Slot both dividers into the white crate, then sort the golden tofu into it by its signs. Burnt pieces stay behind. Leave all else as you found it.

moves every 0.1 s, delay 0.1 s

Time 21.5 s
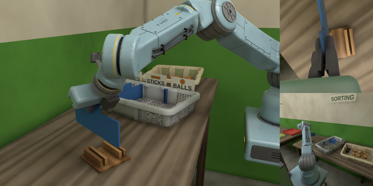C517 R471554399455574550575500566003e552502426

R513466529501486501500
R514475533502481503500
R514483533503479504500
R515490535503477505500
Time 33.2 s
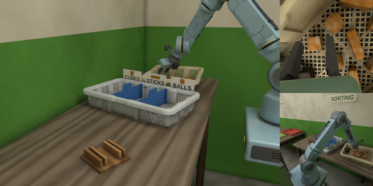C517 R535576582464579550580499560040e591473517

R494531495
R497524497
R499516499500500501495
R499509499
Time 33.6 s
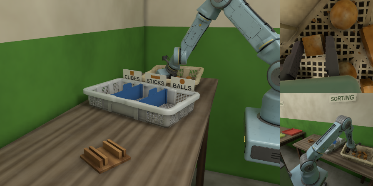C517 R533589580464579550580499560040e591481526

R497503498500499500486
R497500498
hold
hold
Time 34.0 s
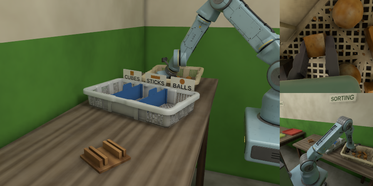C517 R532590580463579549580500560027e591483528

hold
R499489500
R499476499
R498463497
R497457497
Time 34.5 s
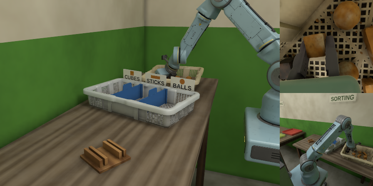C517 R532585580463579549580500560027e590480524

R492461494
R489470491
R487474490
R484474487499499499500
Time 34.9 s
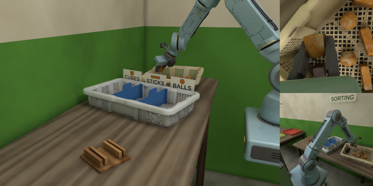C517 R529569577463579549580500560026e584471506

R474475479499496499500
R464479471500494499500
R458487466499493499500
R455494464499492499500
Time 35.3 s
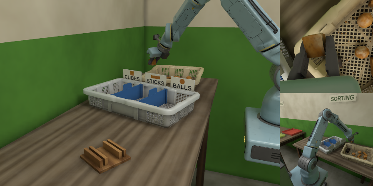C517 R518558568461579546576500564026e573471487

R454498463499492499500
R454500462499492499500
R454501462499492499500
R458501466499493499500
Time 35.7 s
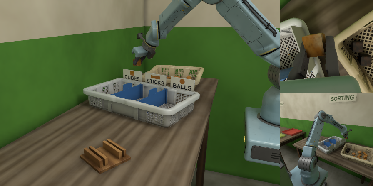C517 R498556552457581540568500573026e564476475

R464500471500494499500
R470500476500495500500
R480500484499496500500
R488500490
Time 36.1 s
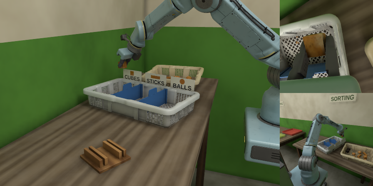C517 R482556539455582535561500579026e557483467

R495500495500499500500
hold
hold
hold
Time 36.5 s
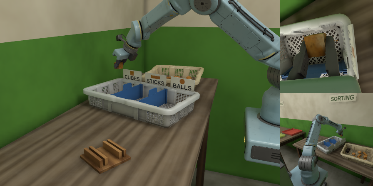C517 R478556536454582534559500581026e556484466

R499509500
R498519499
R497530498e493509507
R497536498500501500500e491511509
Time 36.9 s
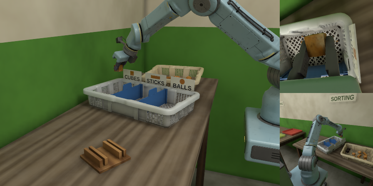C517 R478560536454582534559500581026e555485466

R497541498e489515509
R497544497
R498539498
R499533499
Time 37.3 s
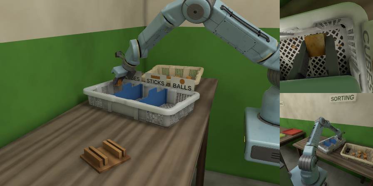C517 R476578535454582534560500580026e550492471

R500526499
R501517500500500500508
R501508501
hold
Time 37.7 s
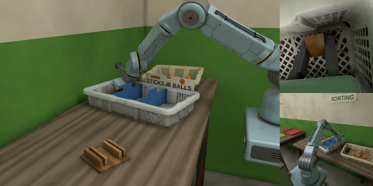C517 R476590535454582534560500580028e548496475

R501499502
R501499502
hold
hold
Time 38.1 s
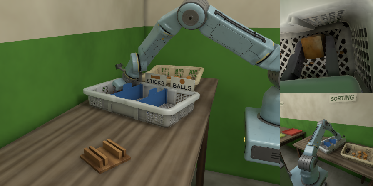C517 R477590535454582534560500580034e548496476

R500500500
hold
R500498500
R500489500
R501477500
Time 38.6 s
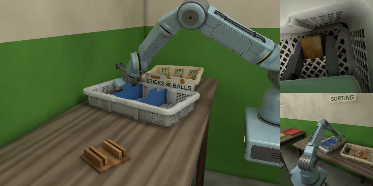C517 R477589535454582534560500580034e548496476

R501463500
R503453503
R509447509
R516448517500500500515
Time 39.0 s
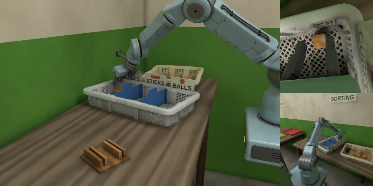C517 R478572536454582534560500580034e551490470

R526460527501499501500
R534472535
R539486541501498501500
R541497542501498502500
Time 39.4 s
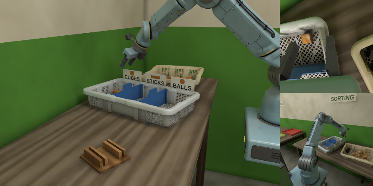C517 R490556549453581534559500581049e561479475

R541505543501498502500
R542508543501498501500e530490548
R541513543501498501500e531495548
R540515542501498502500
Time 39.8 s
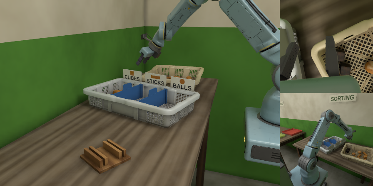C517 R509558568450580534556500583049e574472494

R536517537
R532517533501499501500
R524514524501498501500
R517510517
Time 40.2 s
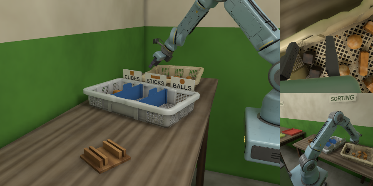C517 R524566583447578534554500584049e586474512

R508505508
R502502502
hold
hold
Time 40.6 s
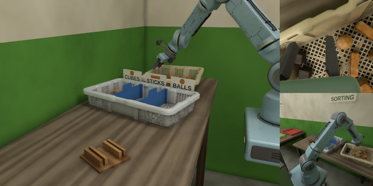C517 R527568586447578533553500585049e589475518

R506506507
R512514514
R519522522
R521528524
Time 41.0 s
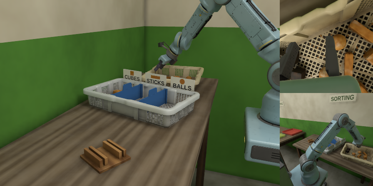C517 R530572590447578533553500585049e591477521

R518534520
R510535512
R504529505
R502520501500500500496e510514517
